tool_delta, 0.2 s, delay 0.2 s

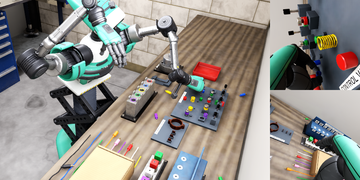R -53 505 933, 0 100 0, 78 0 -62, 96, tips 15 -12 123, 21 106 124, 4 106 125, -13 107 122, -28 104 102. L 407 830 1234, 30 62 73, -92 -1 40, 1, tips 15 -34 124, 16 -58 126, 7 -44 65, -10 -42 57, -22 -41 52. Base. Camera 1744, 4 57 82, 100 -7 0

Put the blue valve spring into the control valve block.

R500500500t500500500 L494525469502516516499t500495499i501505499m500500502r500500500l501500501 B500500500
